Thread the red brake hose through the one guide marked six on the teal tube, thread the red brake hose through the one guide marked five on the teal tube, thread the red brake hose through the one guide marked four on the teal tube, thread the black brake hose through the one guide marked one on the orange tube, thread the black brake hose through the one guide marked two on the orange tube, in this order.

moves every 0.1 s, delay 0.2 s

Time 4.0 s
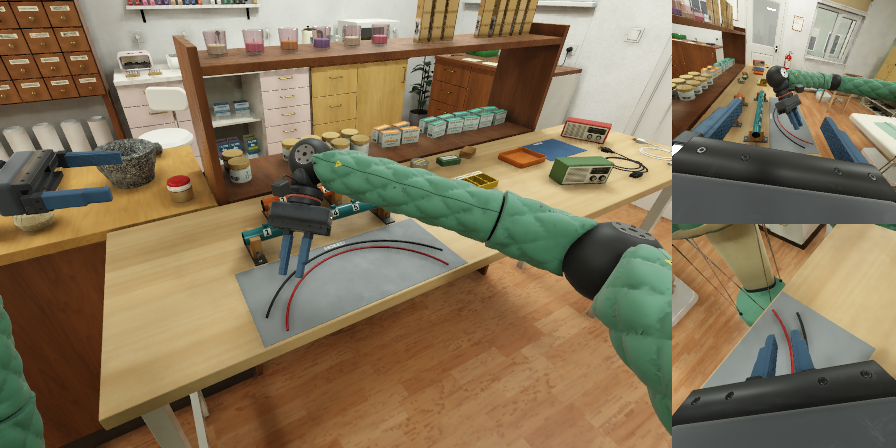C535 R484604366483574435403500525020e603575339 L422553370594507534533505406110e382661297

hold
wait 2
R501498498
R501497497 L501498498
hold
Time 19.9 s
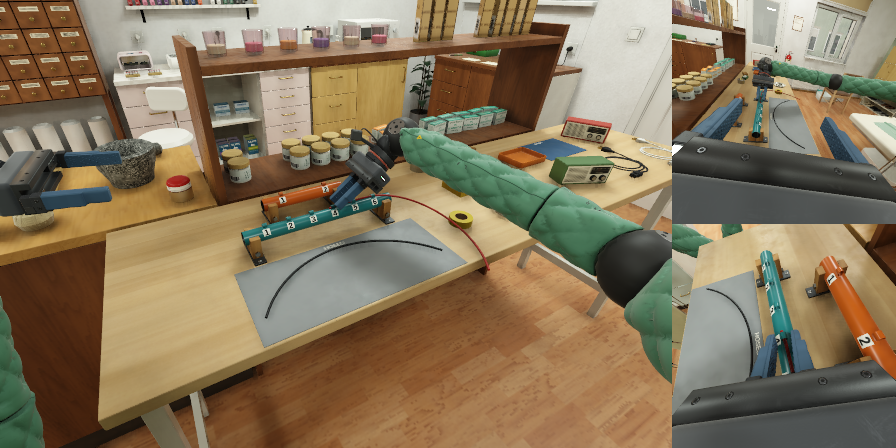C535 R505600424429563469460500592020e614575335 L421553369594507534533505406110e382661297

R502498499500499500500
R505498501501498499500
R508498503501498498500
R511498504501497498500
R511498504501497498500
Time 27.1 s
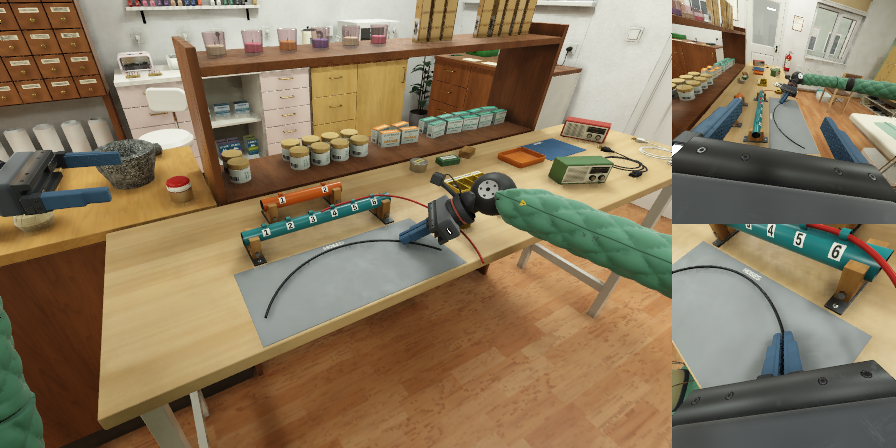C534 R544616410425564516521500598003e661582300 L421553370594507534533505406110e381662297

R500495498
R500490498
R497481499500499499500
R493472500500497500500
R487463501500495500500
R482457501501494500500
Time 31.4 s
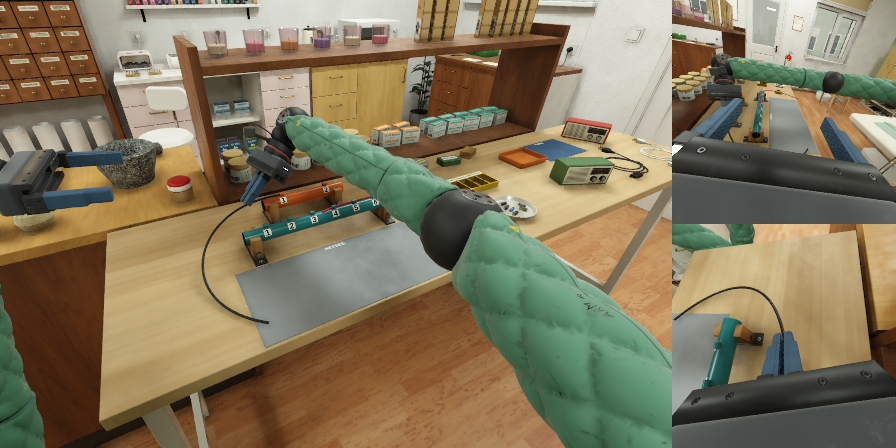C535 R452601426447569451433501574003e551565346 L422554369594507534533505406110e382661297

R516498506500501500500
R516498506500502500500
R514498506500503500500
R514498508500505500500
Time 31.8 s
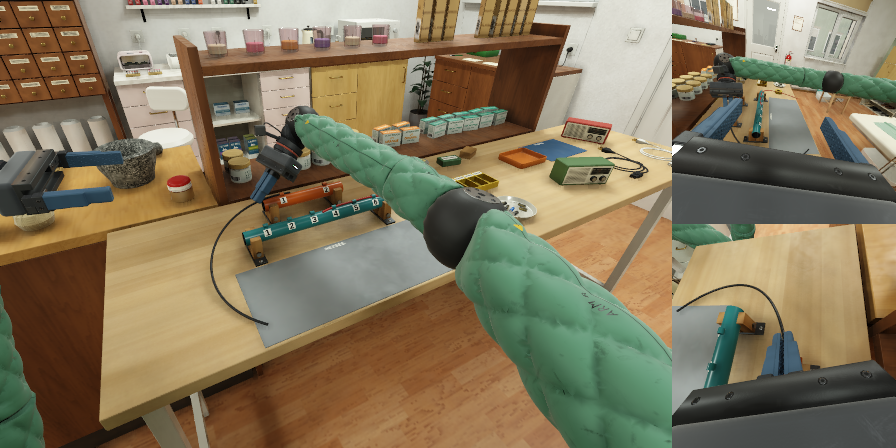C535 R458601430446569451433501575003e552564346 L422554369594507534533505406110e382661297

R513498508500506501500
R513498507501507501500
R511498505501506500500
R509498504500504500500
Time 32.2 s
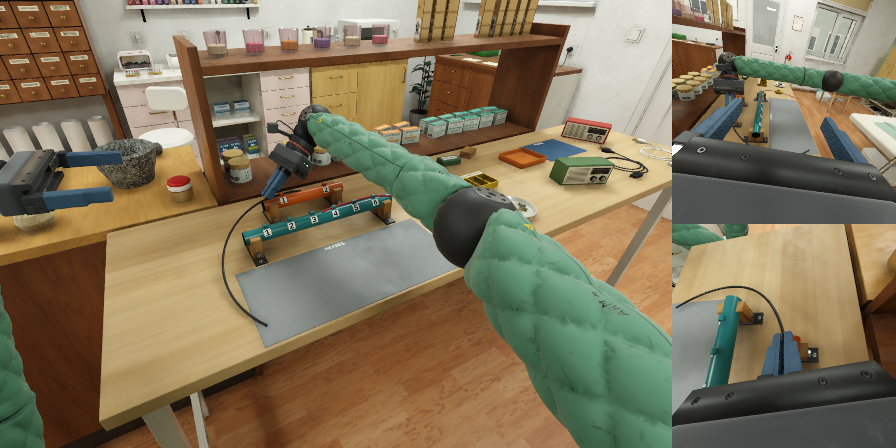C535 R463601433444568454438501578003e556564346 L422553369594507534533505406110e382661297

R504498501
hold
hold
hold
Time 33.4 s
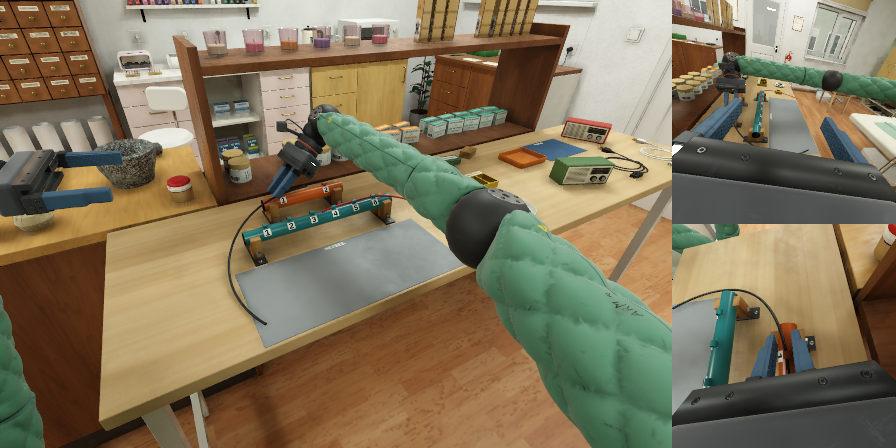C535 R467601436440568458443501582021e560565346 L422554369594507534533505406110e382661297

R512498506502507499500
R513499506502507499500
R509498503501505499500
R505498501
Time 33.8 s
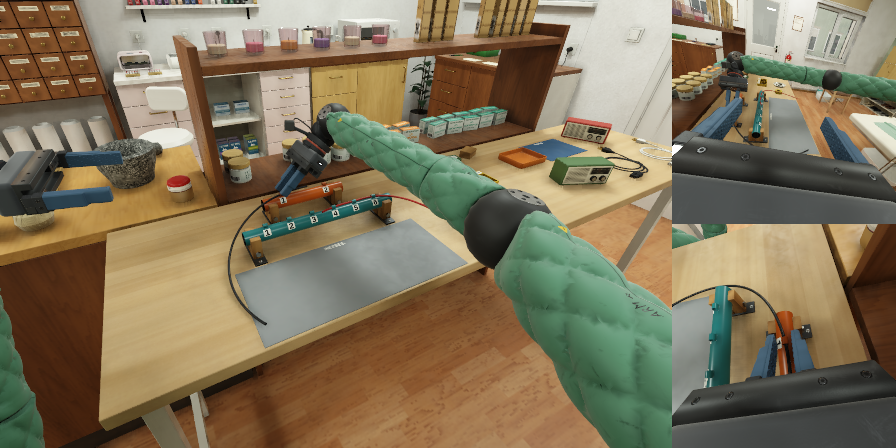C535 R471601439438570464450500587021e567565346 L422553369594507534533505406110e382661297

hold
R500498498
R501498498500500500479
R501498498
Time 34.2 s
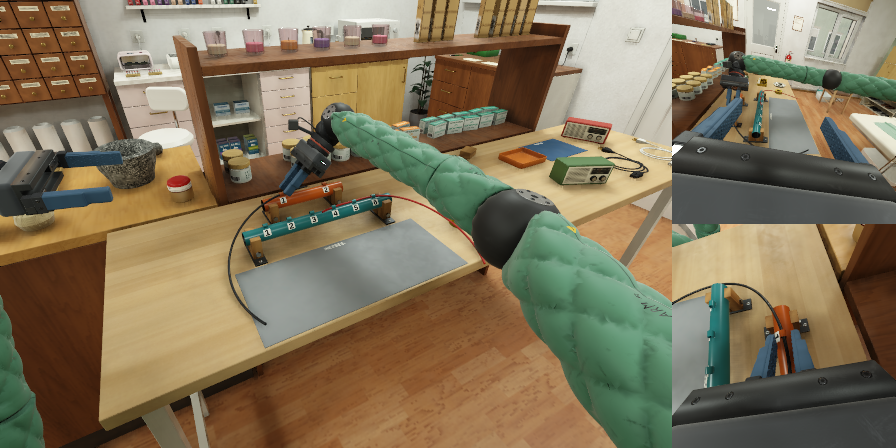C535 R473601440437571468454500589021e570565346 L422554369594507534533505406110e382662297

hold
hold
R501498498
R504498499500498501500
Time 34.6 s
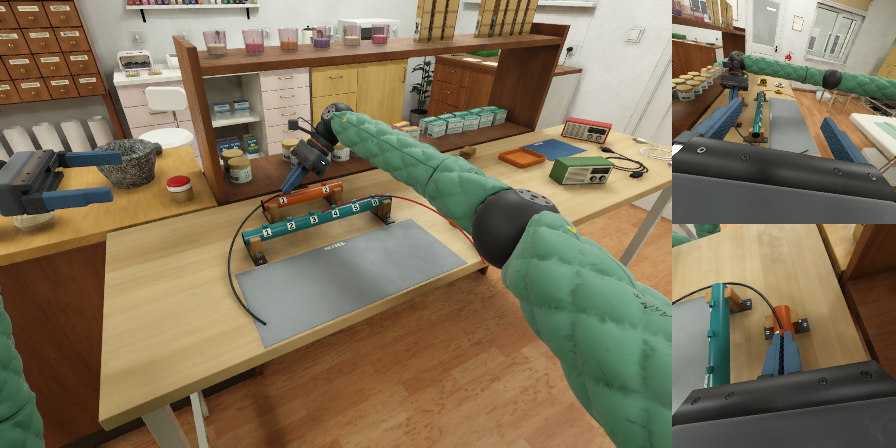C535 R473601440437571468454500589003e569565346 L422553369594507534533505406110e382661297

R508498500500496502500
R513498502499493503500
R517498503498491503500
R515498501498492503500
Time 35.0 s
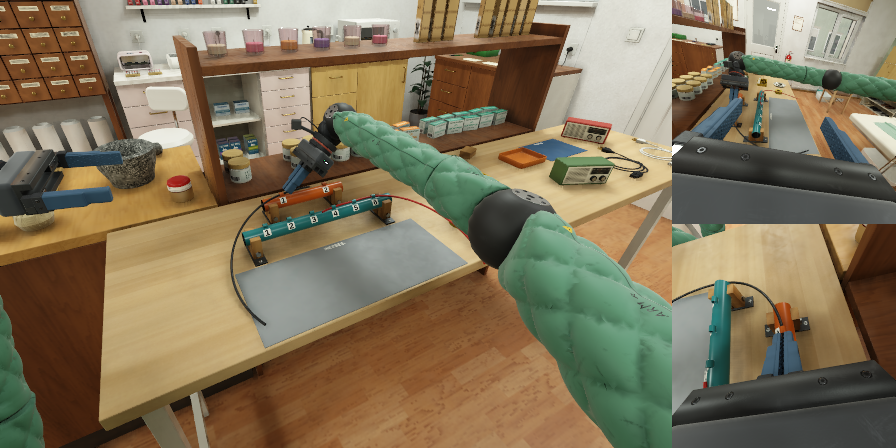C535 R476601441437569465450499587003e568565346 L422554369594507534533505406110e382662297

R510498498499494502500
R507498496 L501498498
R504497495500499500500
R502498495
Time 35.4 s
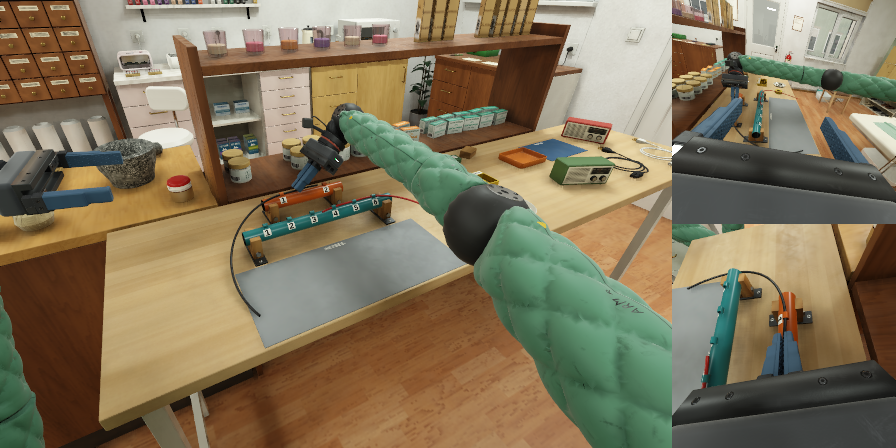C535 R481601443438566457442499581003e559563346 L422554369594507534533505406110e382661296

hold
hold
R502498496
R503498496499500501500
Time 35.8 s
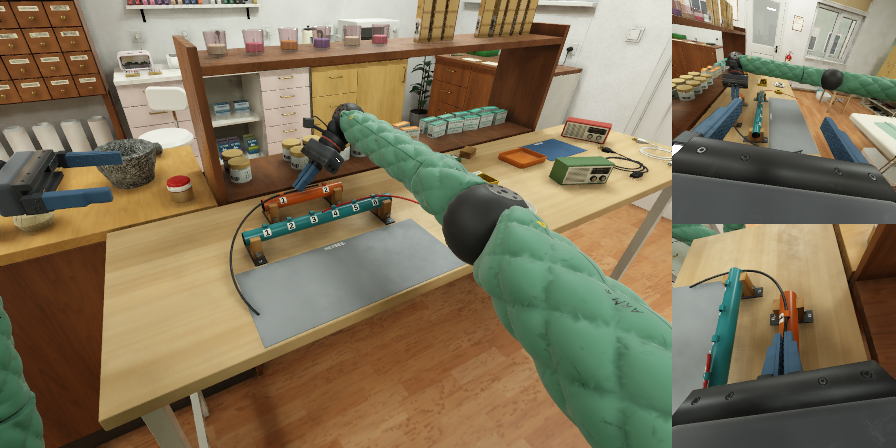C535 R481601443438566457442499581003e558563347 L422554369594507534533505406110e382661296

R504499496499500502500
R505499497499500502500
R506498497
R506498496499500501500
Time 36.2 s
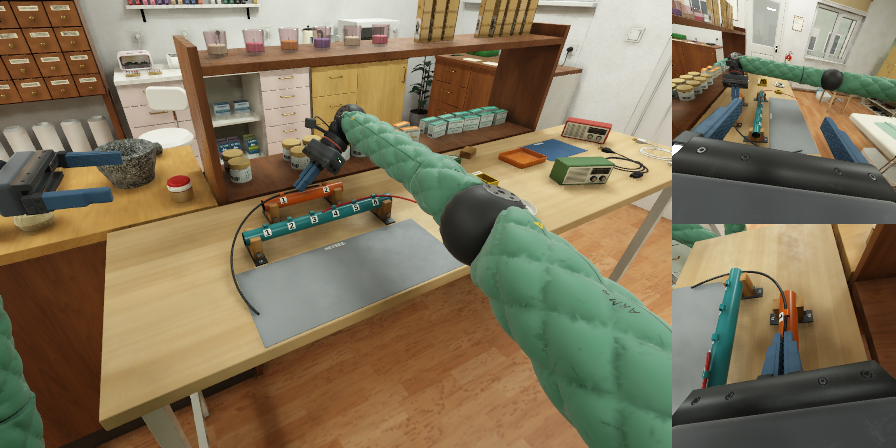C535 R482601443437564456442499581003e558563346 L422554369594507534533505406110e382662296

R507498496
R506498495
R504498493
hold
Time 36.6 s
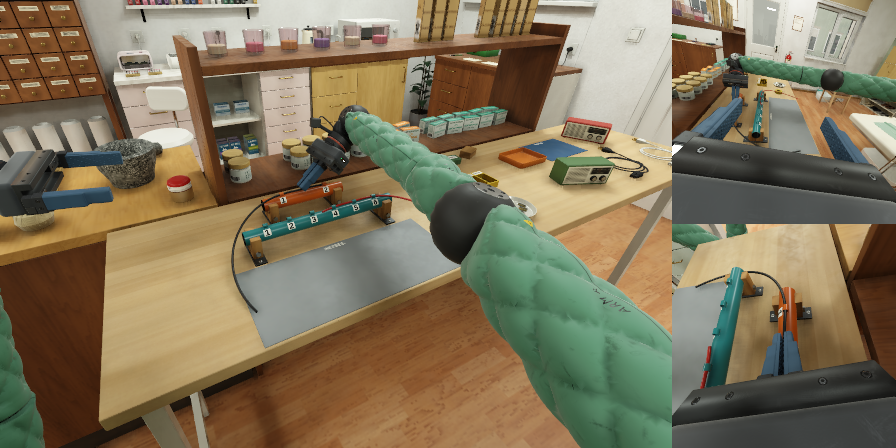C535 R484601445436563455442499582003e554562346 L422554369594507534533505406110e382662296

hold
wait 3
R500498492
R499498491501500500500
R498498491
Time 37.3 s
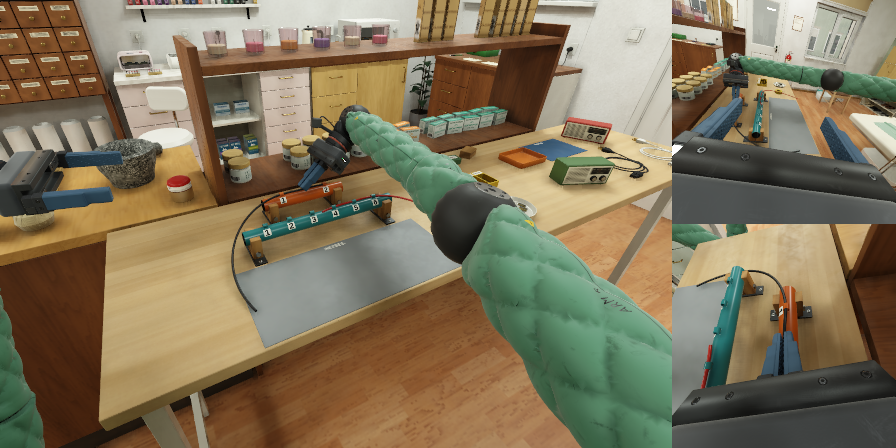C535 R484601445436563455442499582003e554562346 L422554369594507534533505406110e382661296

R498498492501500499500
R496497492501500499500
R497497493
hold
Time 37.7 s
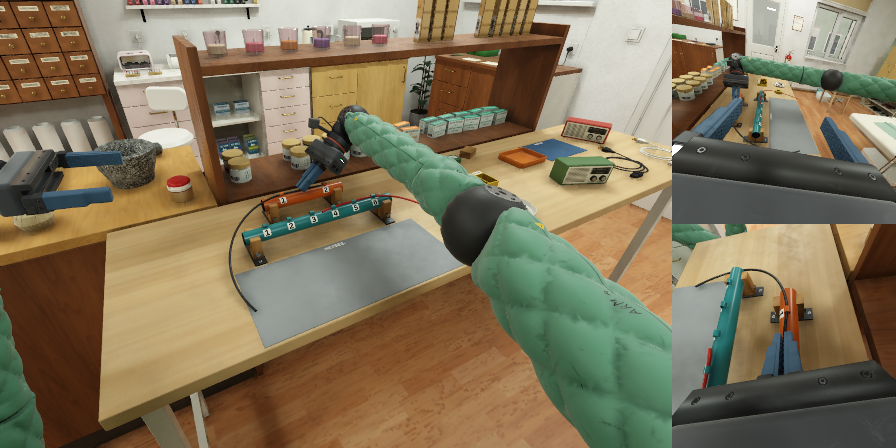C535 R483601443437564456442499582003e558564346 L422554369594507534533505406110e382662296

hold
R501498495
hold
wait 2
R502498496
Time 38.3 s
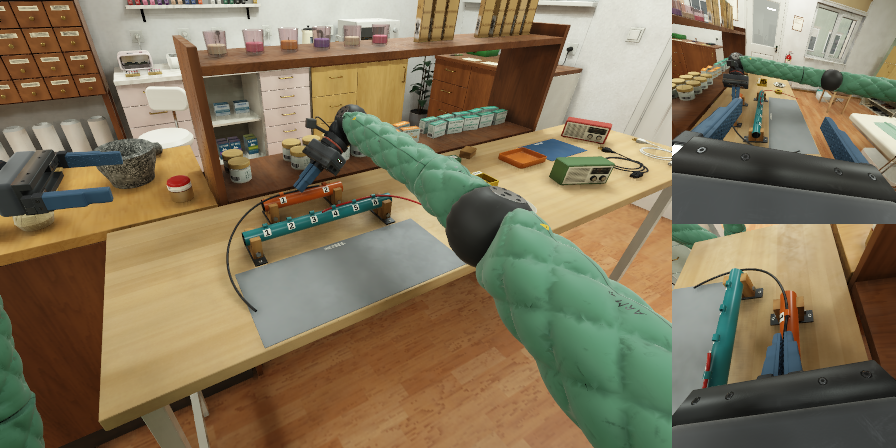C535 R482601443437564456442499582003e560564346 L422554369594507534533505406110e382662296

R503498497
R504498497
R505498497
R507498498
R508498498499500500500
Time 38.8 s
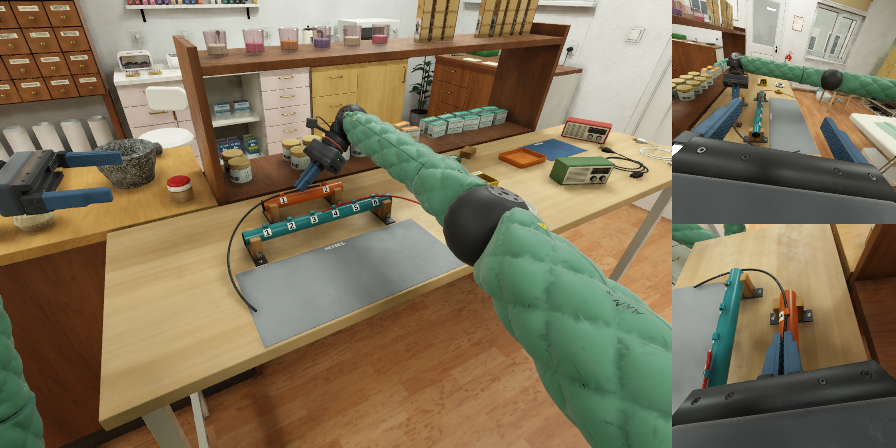C535 R482601443437564456442499582003e559564347 L422554369594507534533505406110e382662296

R508498497
R507498495
hold
hold
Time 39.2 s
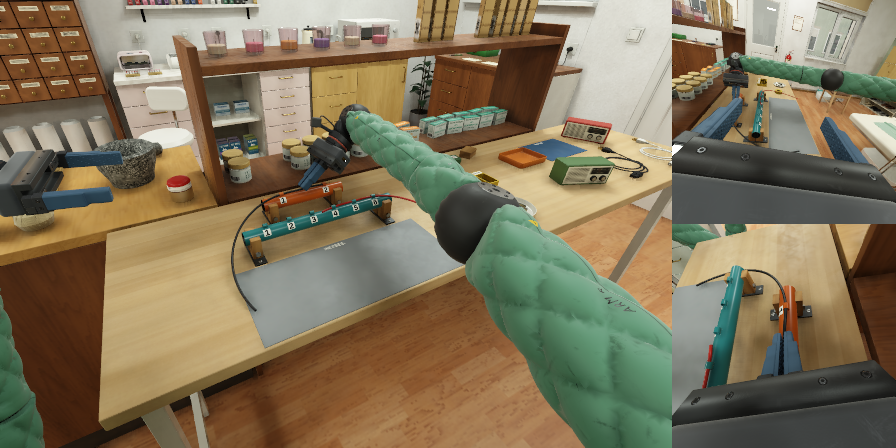C535 R485601445437563456442499582003e555562346 L422554369594507534533505406110e382661296

hold
hold
hold
R500498492501500500500e487496500
R498498492e489497499 Le501501501
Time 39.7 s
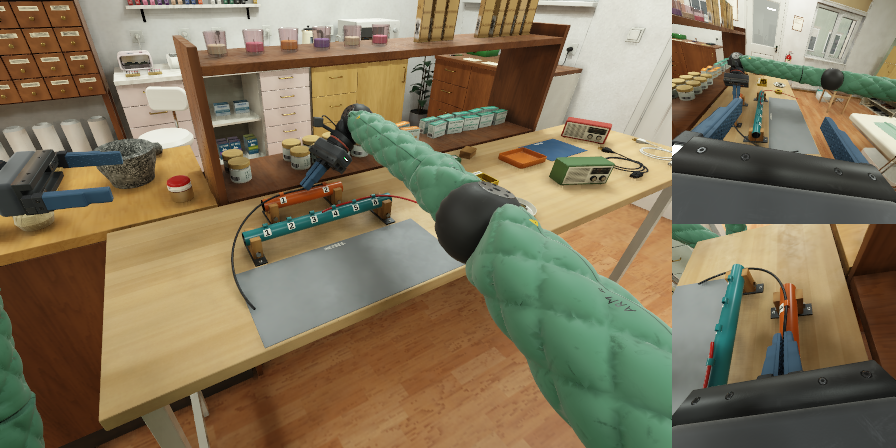C535 R486601445437564456442500582003e556562346 L422554369594507534533505406110e382661296

R496497492
R492498491
R493497491501500500500
R497499492
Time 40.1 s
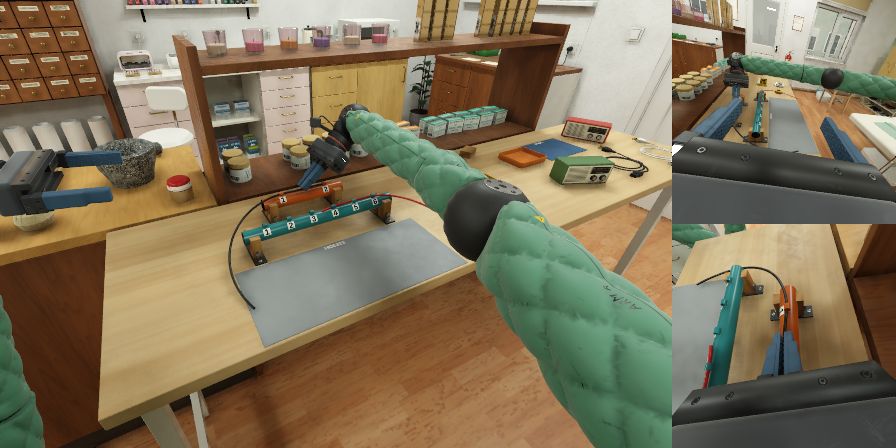C535 R484600444437564456443499582003e558561347 L422553369594507534533505406110e382661297

R500498495
R500498495
hold
hold
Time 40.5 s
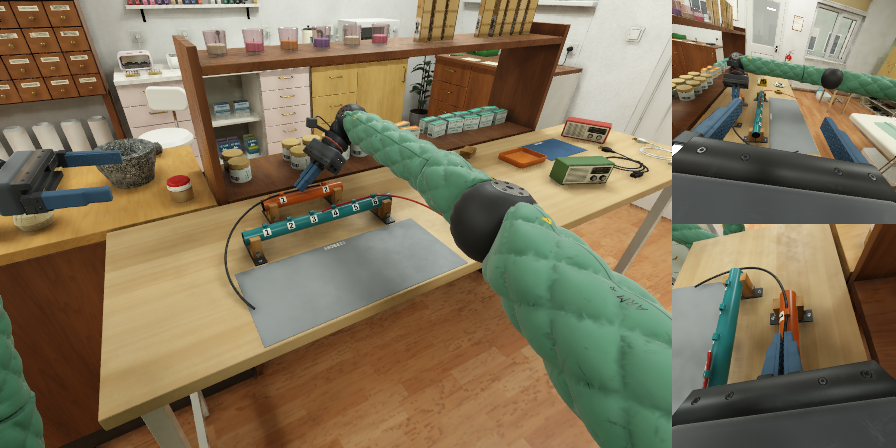C535 R482600443437564457443498582003e561562347 L422553369594507534533505406110e382661297

R501498496
R502498497
R503498497499499500500
hold
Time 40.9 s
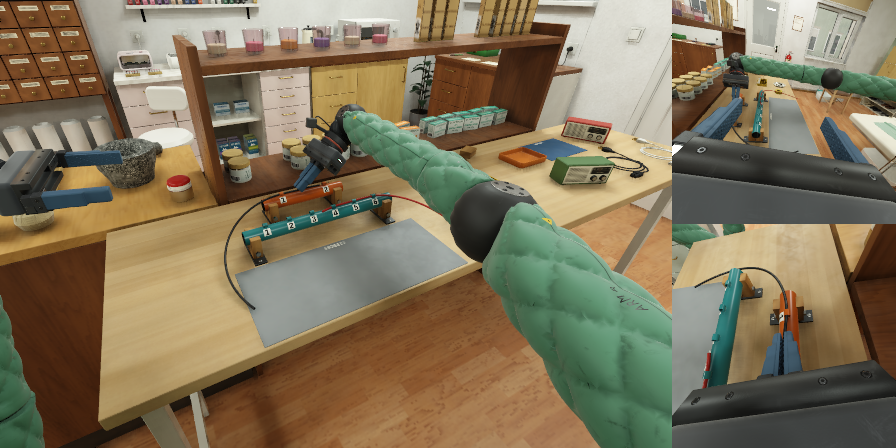C535 R482600443437564457443498582003e561562347 L422553369594507534533505406110e382661297

R504498496
R507498497
R509498497500500501500
R508498496e478496499
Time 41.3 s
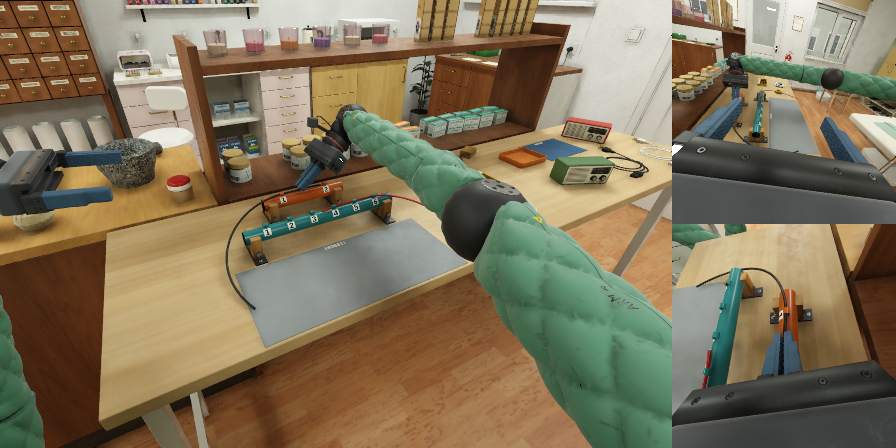C535 R483600444437564456442499582003e558561347 L422553369594507534533505406110e382661297

R506498495
hold
hold
R502499494
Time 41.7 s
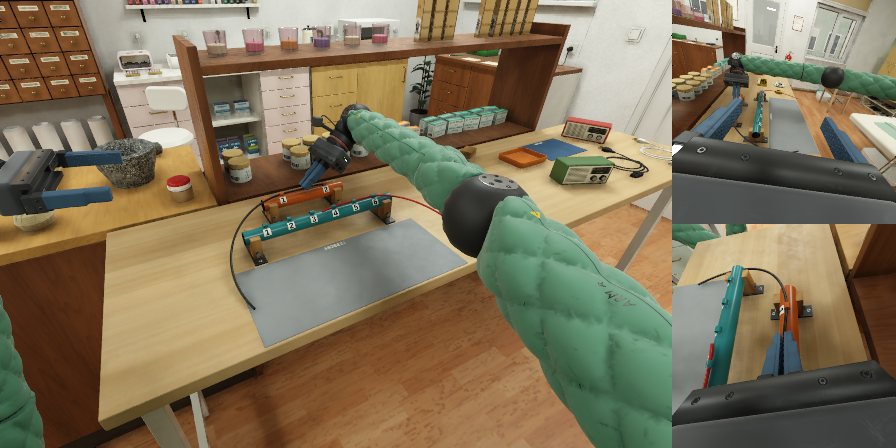C535 R485600445436563456442499582003e558560347 L422553369594507534533505406110e382661297

hold
hold
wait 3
R502498493
hold
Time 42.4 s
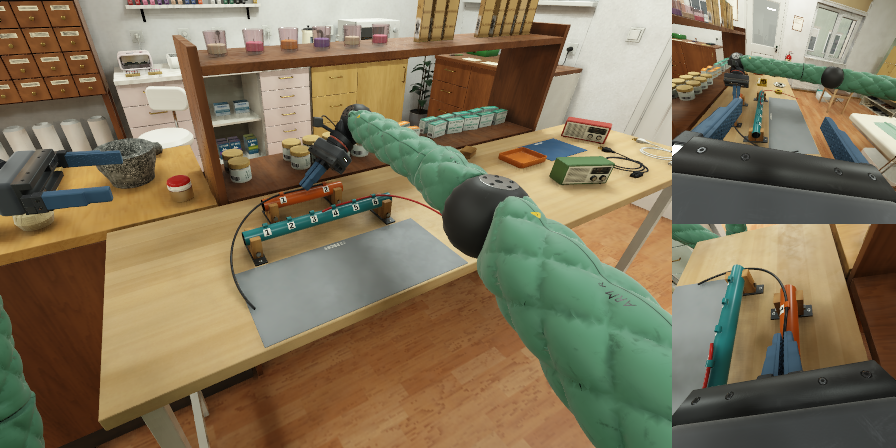C535 R485600445436563456442499582003e558560347 L422553369594507534533505406110e382661297

hold
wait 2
R500498494
R498498494500500499500
R495498493
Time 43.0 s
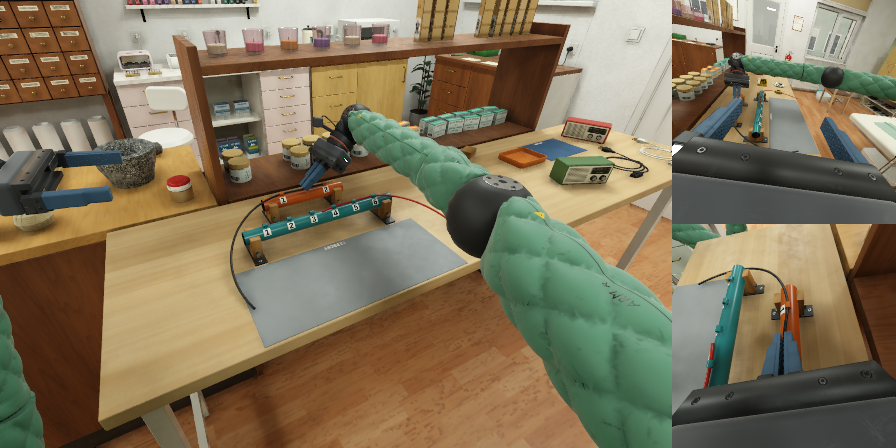C535 R485600444436563456442499582003e559560347 L422553369594507534533505406110e382661297

R493498492
R495498492
R497498493
hold
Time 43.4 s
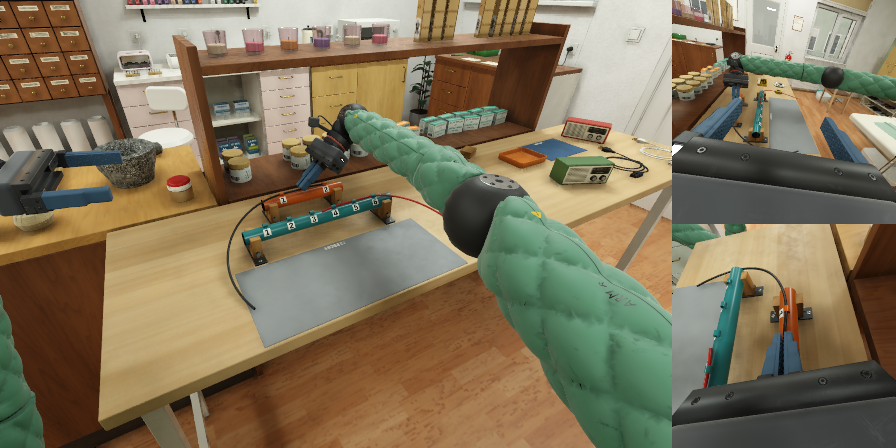C535 R483600444437564456442499582003e558560347 L422553369594507534533505406110e382661297

R500499494501500499500
hold
R502498495500500500500
hold
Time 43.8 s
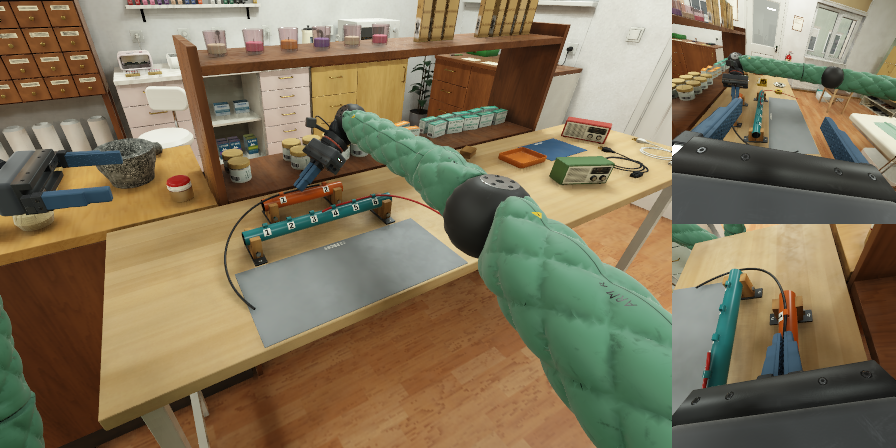C535 R482600443437564456443499582003e559560347 L422553369594507534533505406110e382661297

hold
hold
R502498495
hold
R502498496500501500500
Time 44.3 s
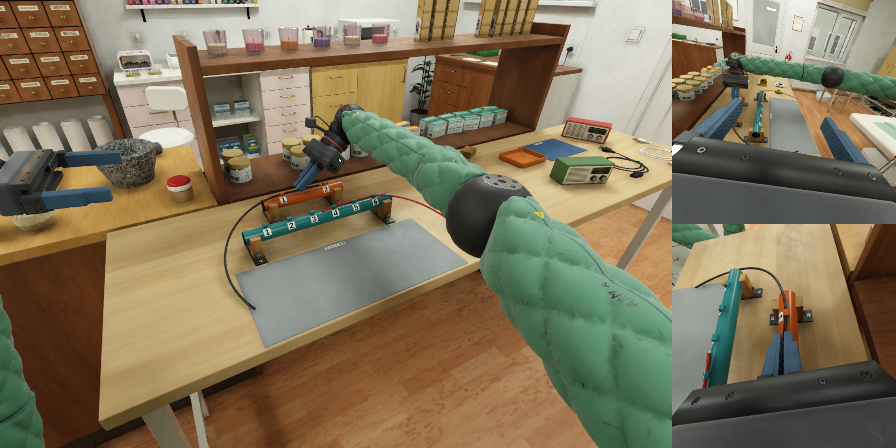C535 R482600443437564456443499582003e559560347 L422553369594507534533505406110e382661297

R502498497500501501500
R503498497500502501500
R504498497500502501500
R506498499500502501500
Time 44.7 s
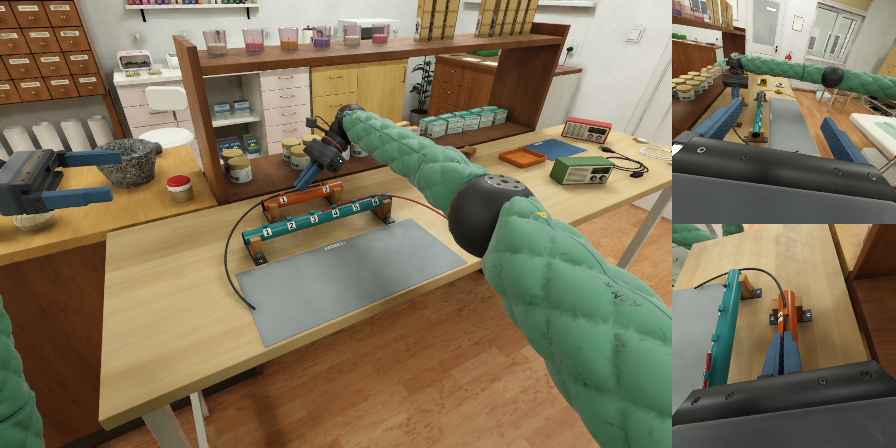C535 R482600444436564457444499583003e560560347 L422553369594507534533505406110e382661297

R506498500500502500500
R507498501500503500500
R509498501500504500500
R512498502500504500500
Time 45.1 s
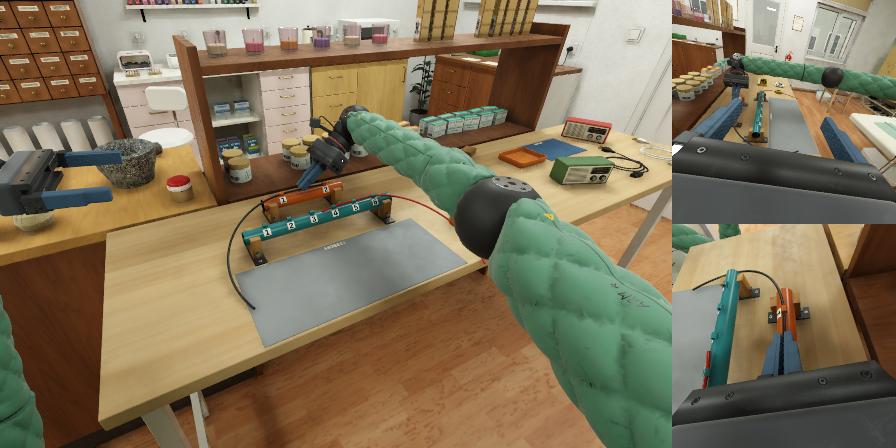C535 R483600445434563459446499584003e562560347 L422553369594507534533505406110e382661297

R514498504500505500500
R513498504501505500500
R513498503501504500500
R511498502500503500500
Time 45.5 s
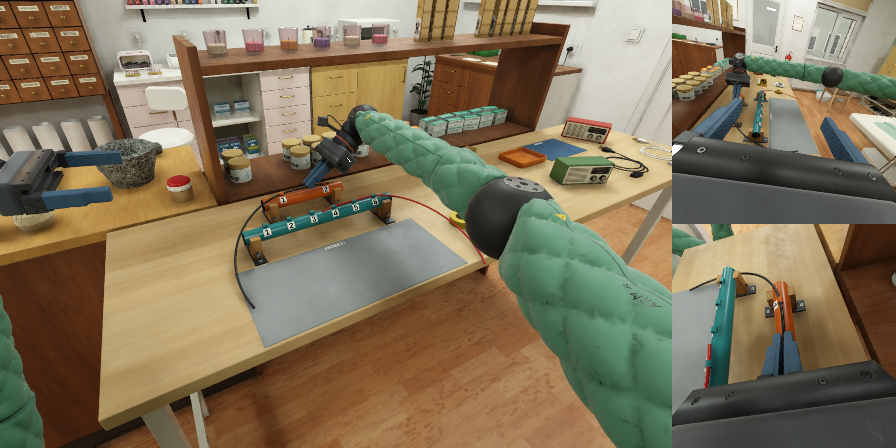C535 R488600447432563463452499588003e567561347 L422553369594507534533505406110e382661297

R506498499
R503498497
hold
hold
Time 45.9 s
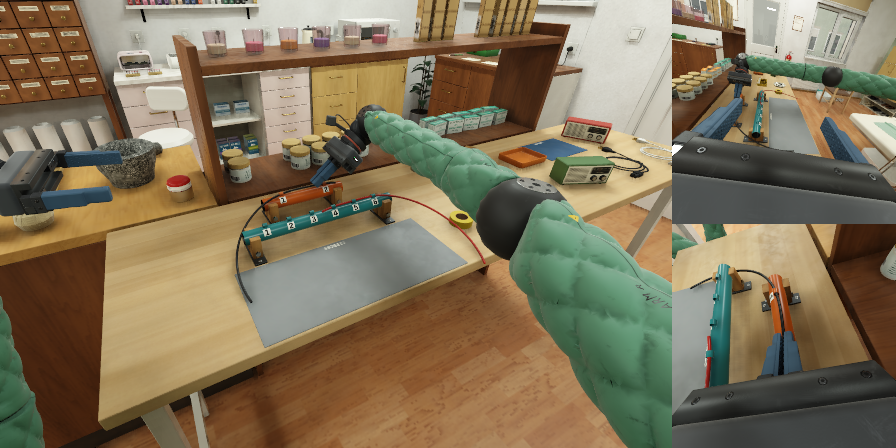C535 R492600449430563467456499590003e570561347 L422553369594507534533505406110e382661297

hold
R501498497500500500518
hold
R501497496
hold
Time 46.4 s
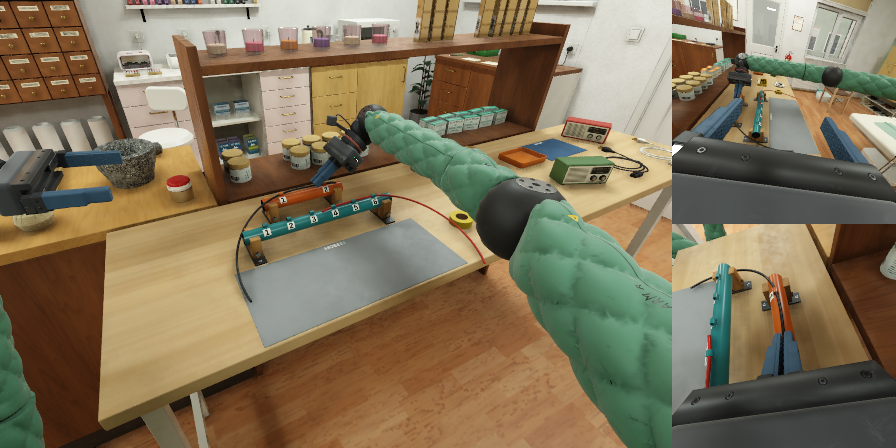C535 R492600450430563466456499590003e570561347 L422553369594507534533505406110e382661297

hold
R501499497
R501497497500501500503
R501493496
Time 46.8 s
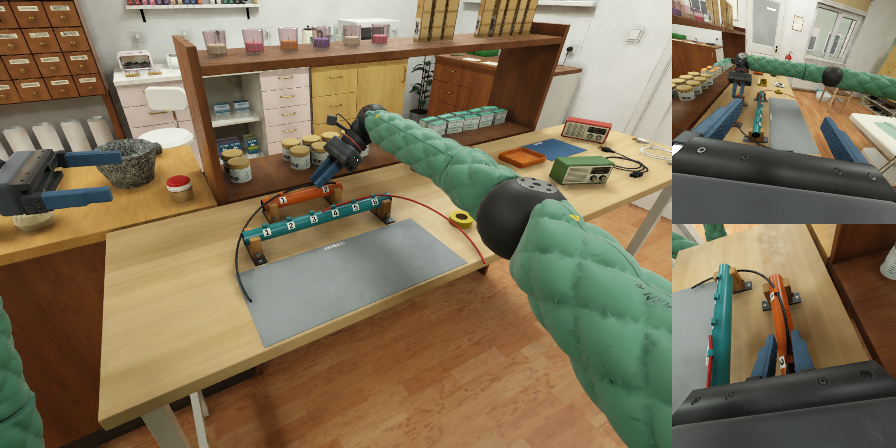C535 R492600450430563466456499590021e570561347 L422553369594507534533505406110e382661297

R503486495501500500504
R503479495
R504474493500500500505
R505471488500501500500
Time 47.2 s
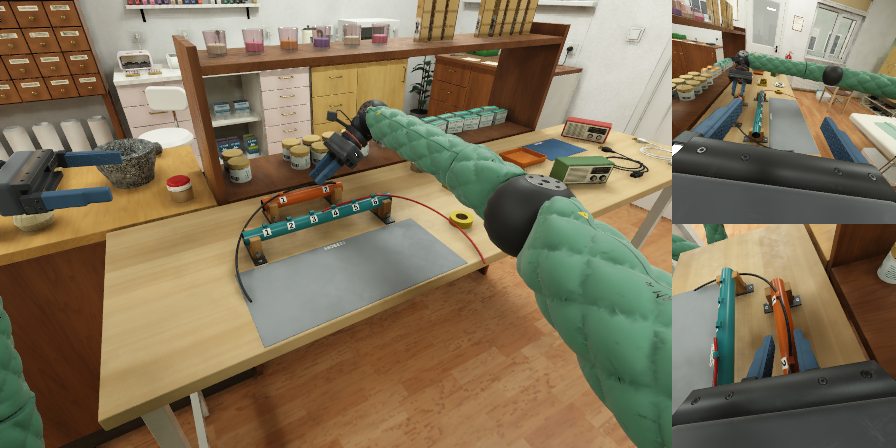C535 R492597449430564467456499590028e573560346 L422553369594507534533505406110e382661297

R507471481500502500505
R510473473500502500500e536491496
R510474467500502500506e541491493
R510474465500502500500e538493492
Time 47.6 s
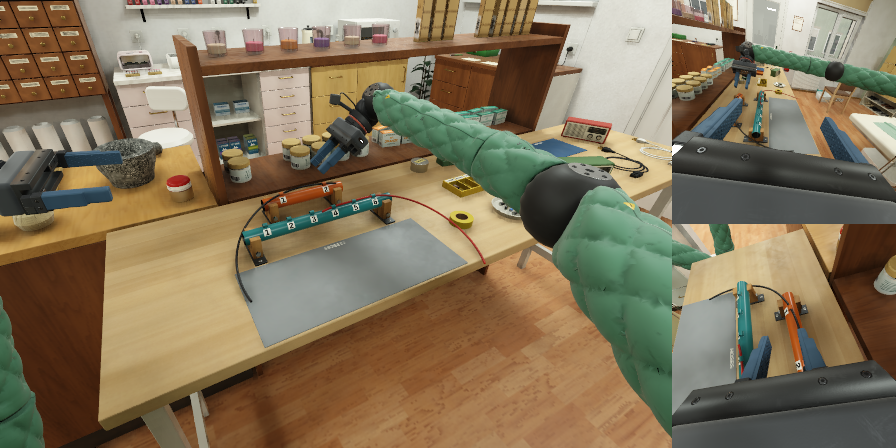C535 R494585443430564468458499591038e584555345 L422553369594507534533505406110e382661297

R510476466499503500500e534494491 Le501501502
R509477468499503500500
R508483473 L500499499
R505487482
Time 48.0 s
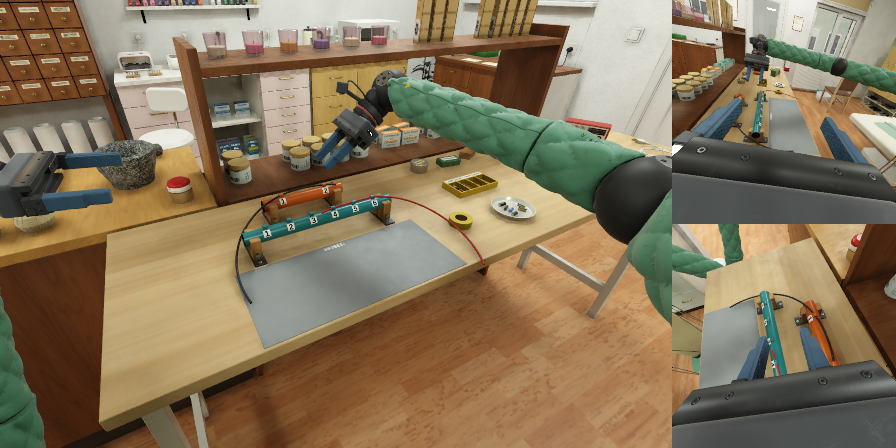C535 R498575429429564471462499592044e605550340 L421554369594507534533505406110e382661296

R503492489500500500500
hold
R501498497
hold
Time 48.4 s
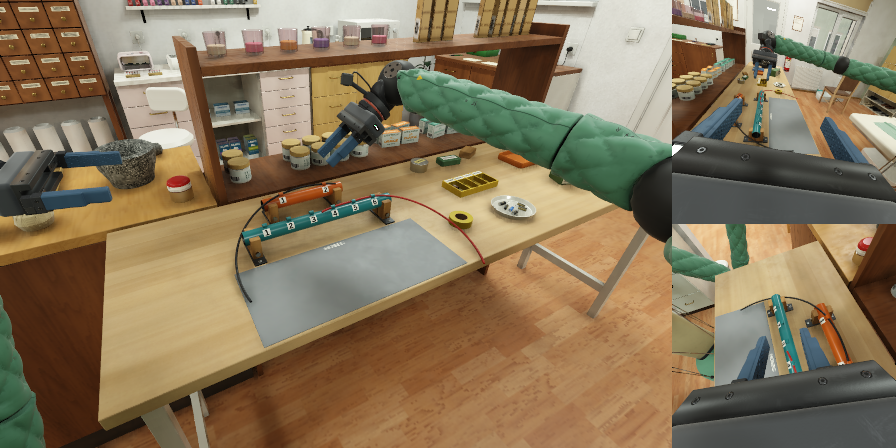C535 R500571423429565472463499593044e614547337 L421553370594507534533505406110e382662297

hold
L501498498
hold
R501498499
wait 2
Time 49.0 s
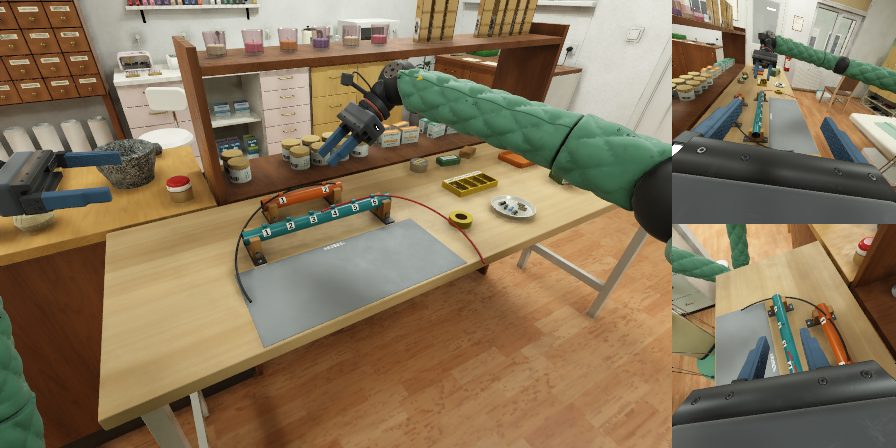C535 R500571422429565472463500593044e615547337 L421553369594507534533505406110e382662297

hold
hold
hold
hold
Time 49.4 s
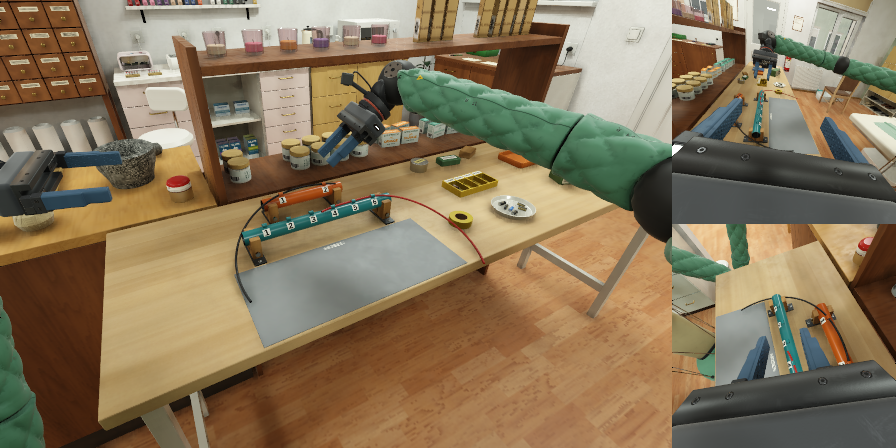C535 R500571422429565472463500593044e615547337 L421553369594507534533505406110e382662297

hold
hold
hold
hold
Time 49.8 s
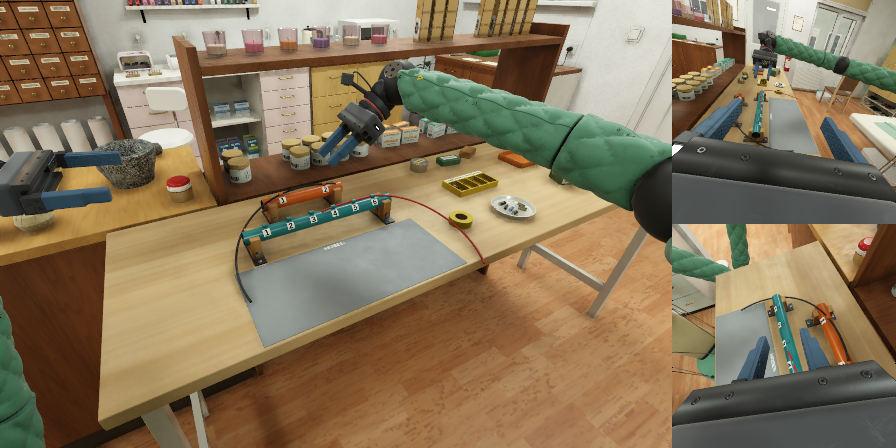C535 R500571422429565472463500593044e615547337 L421553369594507534533505406110e382662297

done
